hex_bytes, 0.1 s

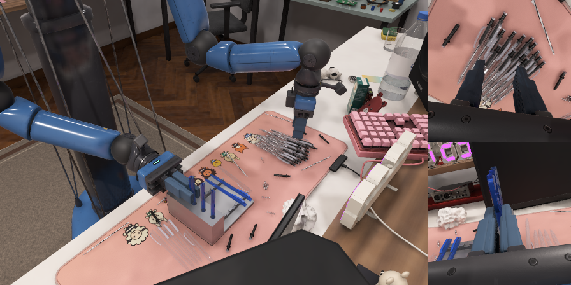R -45 521 452, 76 0 -65, -65 0 -76, 9. L 242 549 718, 0 100 0, -19 0 -98, 40. Base. Camera 1375, 0 64 77, 100 -1 0

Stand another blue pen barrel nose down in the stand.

800800800800800800BD880080080080080080091C800800800
